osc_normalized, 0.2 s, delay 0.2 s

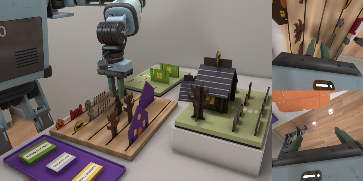R 310 -507 1057, 0 0 -100, 0 -100 0, 110. L 459 171 899, 0 1 -100, -98 -22 0, 22. Base. Camera 1026 -334 1235, -63 67 -40, 74 67 -5

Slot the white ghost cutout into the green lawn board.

[0.000, 0.000, 0.000, 0.000, 0.000, 0.000, -1.00, -0.002, 0.001, -0.031, 0.000, 0.000, 0.000, 0.61, 0.000, 0.000, 0.000]
